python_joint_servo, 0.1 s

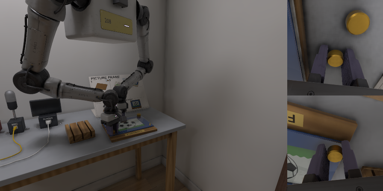R joints -35 9 -42 109 -17 -77 48, 64 -51 37, 0 0 -100, -7 -100 0, 24. L joints -17 40 -85 108 -14 -68 -33, -58 158 14, 0 -1 -100, -83 56 -1, 26. Torso joints 655. Base. Camera 567 -555 398, -51 82 -25, 85 53 0
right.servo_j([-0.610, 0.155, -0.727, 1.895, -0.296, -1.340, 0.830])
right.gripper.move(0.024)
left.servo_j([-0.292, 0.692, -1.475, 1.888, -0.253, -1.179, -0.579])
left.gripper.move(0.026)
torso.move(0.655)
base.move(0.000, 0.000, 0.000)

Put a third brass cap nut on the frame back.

right.gripper.move(0.000)
left.servo_j([-0.292, 0.692, -1.475, 1.887, -0.252, -1.179, -0.579])
left.gripper.move(0.000)
